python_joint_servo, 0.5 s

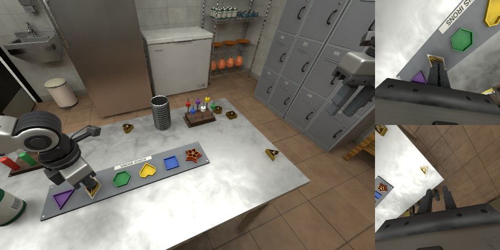R joints 100 65 -80 98 -83 108 -141, 426 -346 234, 0 0 -100, -8 -100 0, 26. L joints 106 76 -125 131 79 -73 21, 308 291 41, 0 0 -100, -57 -82 0, 3. Torso joints 255. Base. Head 3 43. Camera 123 4 450, 73 4 -68, 5 -100 0
right.servo_j([1.740, 1.140, -1.402, 1.718, -1.451, 1.879, -2.462])
right.gripper.move(0.026)
left.servo_j([1.844, 1.326, -2.182, 2.293, 1.387, -1.268, 0.374])
left.gripper.move(0.003)
torso.move(0.255)
base.move(0.000, 0.000, 0.000)
head.move(0.051, 0.749)

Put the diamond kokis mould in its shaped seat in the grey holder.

left.servo_j([1.845, 1.325, -2.179, 2.291, 1.391, -1.271, 0.372])
left.gripper.move(0.020)
